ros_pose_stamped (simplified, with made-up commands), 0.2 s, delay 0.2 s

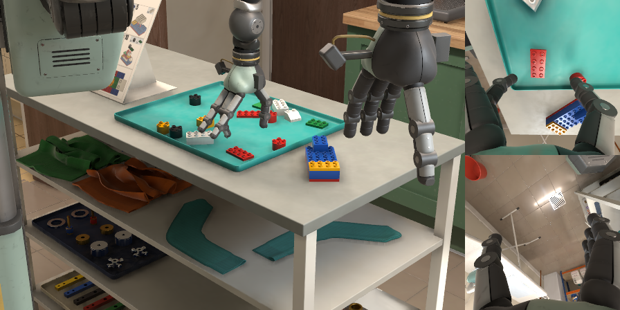R 383 -551 345, 0 0 -100, 0 100 0, 126, tips 0 -75 145, 23 74 147, 0 74 147, -23 74 147. L 442 219 73, -3 -1 -100, 94 34 -3, 84, tips 0 54 145, 23 -101 131, 0 -47 146, -23 -101 131. Base. Camera -42 -1297 702, 26 88 -40, 96 -29 -1
right_pose: {position: {x: 0.3831, y: -0.5513, z: 0.3448}, orientation: {x: 0.000, y: -1.000, z: -0.001, w: 0.001}}
right_gripper: {position: 0.1261}
right_thumb: {thumb_x: 0.0000, thumb_y: -0.0753, thumb_z: 0.1451}
right_index: {index_x: 0.0230, index_y: 0.0736, index_z: 0.1467}
right_middle: {middle_x: 0.0000, middle_y: 0.0736, middle_z: 0.1467}
right_ring: {ring_x: -0.0230, ring_y: 0.0736, ring_z: 0.1467}
left_pose: {position: {x: 0.4424, y: 0.2187, z: 0.0732}, orientation: {x: -0.575, y: -0.818, z: 0.010, w: 0.009}}
left_gripper: {position: 0.0836}
left_thumb: {thumb_x: 0.0000, thumb_y: 0.0541, thumb_z: 0.1453}
left_index: {index_x: 0.0230, index_y: -0.1008, index_z: 0.1308}
left_middle: {middle_x: 0.0000, middle_y: -0.0472, middle_z: 0.1465}
left_ring: {ring_x: -0.0230, ring_y: -0.1012, ring_z: 0.1305}
base: {forward: 0.0000, left: 0.0000, turn_left: 0.000}

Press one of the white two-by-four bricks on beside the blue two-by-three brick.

right_pose: {position: {x: 0.3829, y: -0.5504, z: 0.3452}, orientation: {x: 0.000, y: -1.000, z: -0.001, w: 0.002}}
left_pose: {position: {x: 0.3831, y: 0.2972, z: 0.0669}, orientation: {x: -0.749, y: -0.662, z: 0.013, w: 0.017}}
left_gripper: {position: 0.0628}
left_thumb: {thumb_x: 0.0000, thumb_y: 0.0480, thumb_z: 0.1448}
left_index: {index_x: 0.0230, index_y: -0.1025, index_z: 0.1292}
left_middle: {middle_x: 0.0000, middle_y: -0.0372, middle_z: 0.1460}
left_ring: {ring_x: -0.0230, ring_y: -0.1020, ring_z: 0.1292}
base: {forward: -0.0001, left: 0.0000, turn_left: 0.000}
